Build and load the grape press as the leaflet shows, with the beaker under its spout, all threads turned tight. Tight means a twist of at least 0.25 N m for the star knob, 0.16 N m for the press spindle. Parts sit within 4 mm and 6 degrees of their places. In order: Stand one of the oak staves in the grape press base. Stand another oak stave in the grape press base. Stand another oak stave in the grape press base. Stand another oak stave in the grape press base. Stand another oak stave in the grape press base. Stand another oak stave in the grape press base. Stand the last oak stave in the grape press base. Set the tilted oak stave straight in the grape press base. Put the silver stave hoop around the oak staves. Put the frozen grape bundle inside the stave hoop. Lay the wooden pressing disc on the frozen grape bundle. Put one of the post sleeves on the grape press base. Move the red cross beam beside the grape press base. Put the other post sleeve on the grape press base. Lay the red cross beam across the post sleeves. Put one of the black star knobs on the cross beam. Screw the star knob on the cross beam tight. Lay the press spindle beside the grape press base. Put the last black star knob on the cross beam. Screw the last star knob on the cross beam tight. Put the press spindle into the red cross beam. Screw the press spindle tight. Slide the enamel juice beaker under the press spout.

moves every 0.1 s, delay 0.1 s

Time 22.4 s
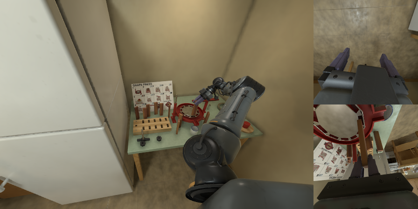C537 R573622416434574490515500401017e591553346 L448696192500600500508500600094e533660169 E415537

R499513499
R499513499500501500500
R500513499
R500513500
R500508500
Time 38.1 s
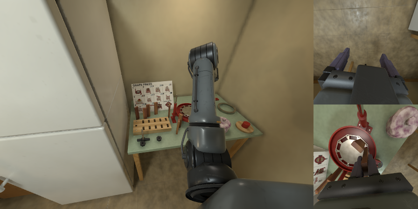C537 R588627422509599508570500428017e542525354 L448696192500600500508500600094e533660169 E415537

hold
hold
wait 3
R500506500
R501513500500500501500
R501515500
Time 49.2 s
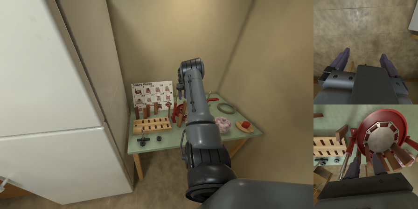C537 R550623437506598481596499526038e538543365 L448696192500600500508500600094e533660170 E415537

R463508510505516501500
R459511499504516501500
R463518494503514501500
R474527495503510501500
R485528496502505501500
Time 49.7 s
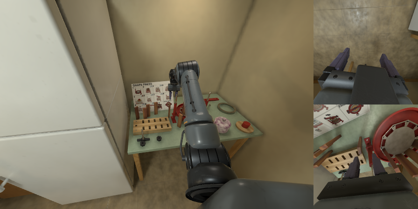C537 R532629440500599486600500500038e531541365 L448696192500600500508500600094e533660169 E415537

R494522498501502500500
R498513500
R500506500
hold
hold
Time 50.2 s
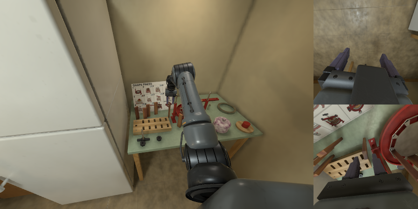C537 R528639439500599488600500495038e528544366 L448696192500600500508500600094e533660169 E415537

hold
hold
R499512500
R499525500
R500530500499500500500
R499528500
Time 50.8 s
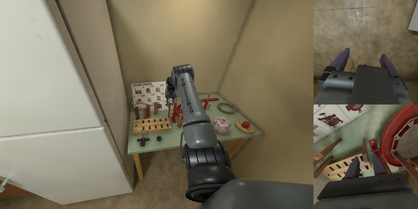C537 R528644439500599488600500495038e528547367 L448696192500600500508500600094e533660169 E415537

R500522500
R500514500
R500507500
hold
hold
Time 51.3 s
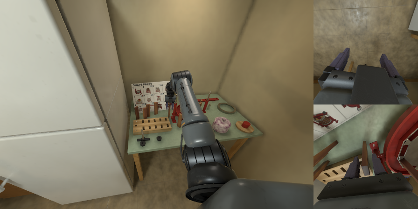C537 R528655439500599487600500495038e528554369 L448696192500600500508500600094e533660169 E415537

R500500500500500500462
hold
hold
hold
hold
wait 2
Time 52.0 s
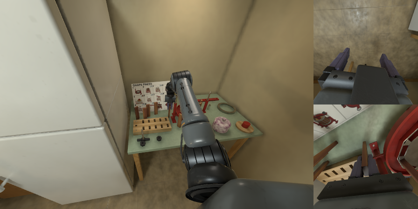C537 R528655439500599488600500495018e528554369 L448696192500600500508500600094e533660169 E415537

hold
R500497500
R500481501
R501462502e501481495
R505451506500501500500
R512451510
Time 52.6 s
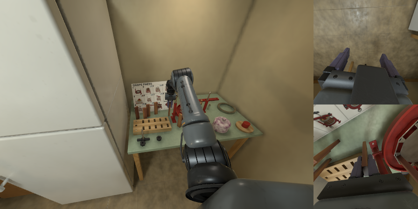C537 R529644439500599488600500495017e529547367 L448696192500600500508500600094e533660170 E415537

R525460517499503500500
R536472520500504500500
R542481507500505500500
R543484491500506500500
R539488479500505500500
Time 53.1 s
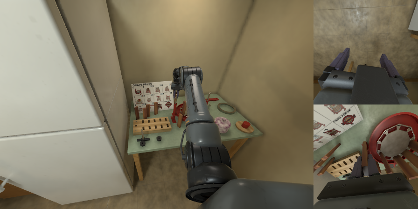C537 R545626445498599488599500488017e542545366 L448696192500600500508500600094e533660169 E415537

R531494475500504500500
R517503483
R505511494
R500510500
hold
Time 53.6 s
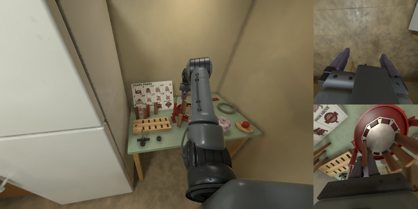C537 R556626437497599488599501483017e543538362 L448696192500600500508500600094e533660169 E415537

hold
hold
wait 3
R500507499
R500513498499500500500
R499515498
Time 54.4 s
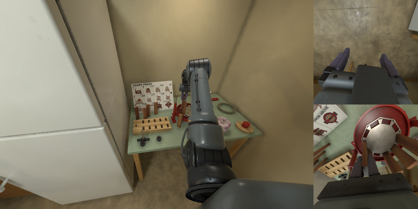C537 R556628437497599488599501483017e543539363 L448696192500600500508500600094e533660169 E415537

R499513500
R499515500
R499520499
R499520495
hold
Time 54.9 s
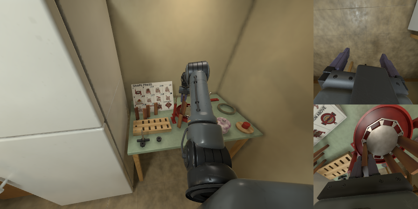C537 R556632438498599488599500483018e543542364 L448696192500600500508500600094e533660169 E415537

R499518491499500500500
hold
hold
R498508490
R498499490
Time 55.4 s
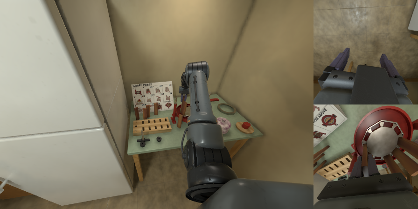C537 R556632438498599489599500483017e543541364 L448696192500600500508500600094e533660169 E415537

R499492493
R500487499
R501489501
hold
hold
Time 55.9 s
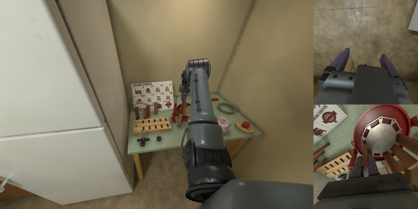C537 R556628437498599487599500483017e543539363 L448696192500600500508500600094e533660169 E415537

hold
hold
hold
R501501502502499500500
R501503503505499500500
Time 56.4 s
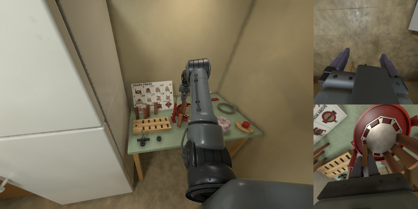C537 R556629437498599488599500483017e543539363 L448696192500600500508500600094e533660169 E415537

R501502503506499500500
R501501502504499500500
hold
R500501500
R500505500
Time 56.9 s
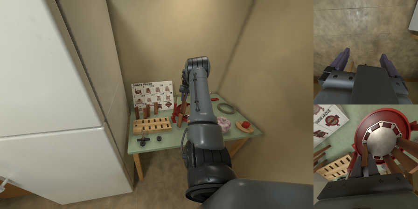C537 R557629438498600494599501485017e541537362 L448696192500600500508500600094e533660169 E415537

R500509500
R500510500
R499508500
R499506500500500500500
hold
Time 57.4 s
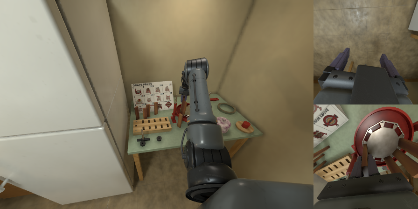C537 R556634438498600495599501485017e541539363 L448696192500600500508500600094e533660169 E415537

hold
hold
R500503500
R500507499
R500508499
R500506500
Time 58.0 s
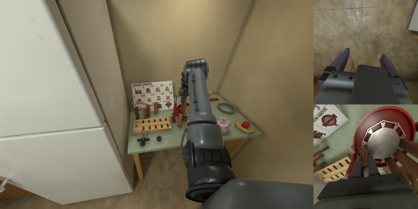C537 R556636438498600495599501485017e541540363 L448696192500600500508500600094e533660169 E415537

R500504500
hold
hold
R500502499500500500521
hold
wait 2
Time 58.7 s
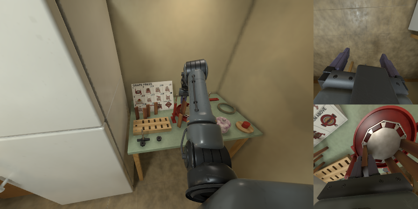C537 R556637438498600495599501485019e541540364 L448696192500600500508500600094e533660169 E415537

hold
hold
R500497501
R500482500
R499465500
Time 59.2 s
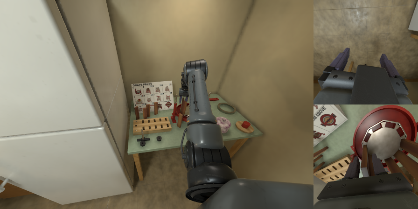C537 R556636438498600494599501485038e541540364 L448696192500600500508500600094e533660169 E415537

R492456502501501499500
R483458504501502499500
R469475506502505499500
R457495508502506498500e475498500
R451507508503507497500e470504503
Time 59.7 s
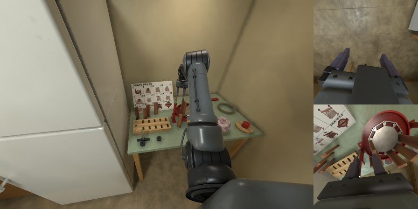C537 R546618440499600497598500480038e537531359 L448696192500600500508500600094e533660169 E415537

R450511509504507498500
R451511508504507498500
R451511506503507498500
R451512503503507498500
R450512501504507498500
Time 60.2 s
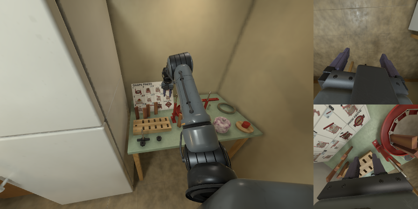C537 R519624444504600503594497467038e522533359 L448696192500600500508500600094e533660169 E415537

R450512498504507498500
R451512496504507498500
R451512494505507498500
R451511493505507499500
R451511491504507499500
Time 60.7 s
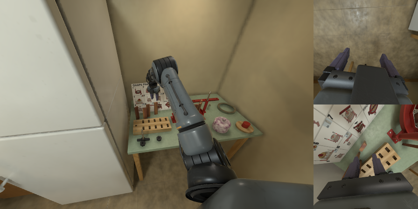C537 R491630442509599510589497454038e507536357 L448696192500600500508500600094e533660169 E415537

R452511490504507499500
R452511489504507499500
R453511488504507499500
R456510488504506499500
R460509489504505499500
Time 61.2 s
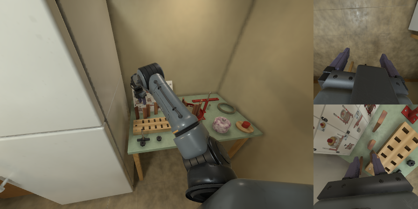C537 R463637435513598517581499442038e490543352 L448696192500600500508500600094e533660169 E415537

R471507492503504499500
R482504495502503500500
R492502498
hold
hold
